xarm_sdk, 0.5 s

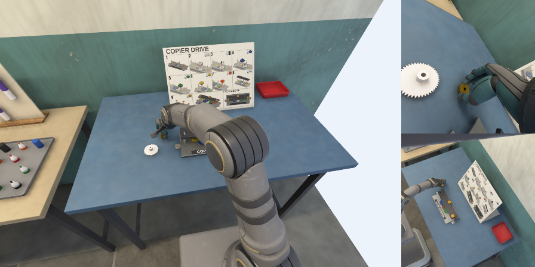R 555 218 17, 0 1 -100, 91 41 0, 19, tips 12 23 104, 20 55 105, 5 54 105. Base. Head -9 47. Camera 19 147 574, 68 -11 -73, -16 -99 0
arm.set_servo_cartesian([554.5, 218.0, 16.7, 179.7, -0.4, 114.2])
arm.set_gripper_position(202)
arm.move_thumb(11.7, 23.1, 104.1)
arm.move_index(19.9, 55.3, 105.4)
arm.move_middle(5.0, 54.4, 105.2)
base.move(0.0, 0.0, 0.0)
head.move(-9.2, 46.6)

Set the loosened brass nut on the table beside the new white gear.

arm.set_servo_cartesian([554.0, 217.9, 12.8, 179.7, -0.2, 114.2])
arm.set_gripper_position(47)
arm.move_thumb(15.7, 41.1, 98.1)
arm.move_index(18.7, 45.6, 102.1)
arm.move_middle(5.0, 45.4, 101.2)
base.move(-0.1, 0.1, 0.0)
